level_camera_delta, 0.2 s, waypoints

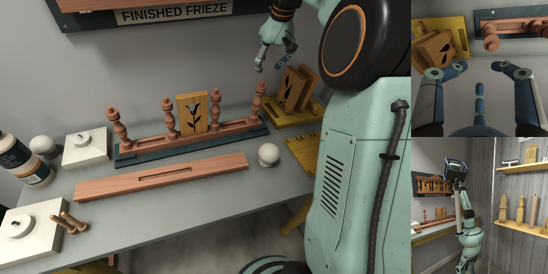R 203 323 604, 2 98 18, -96 -4 29, 50, tips 0 -33 147, 29 17 147, -28 17 147. Base. Head -17 49. Camera 560, 0 75 66, 100 0 0

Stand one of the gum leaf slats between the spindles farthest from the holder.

R541501518500482499500t500500500i500500500m500500500 B500500500
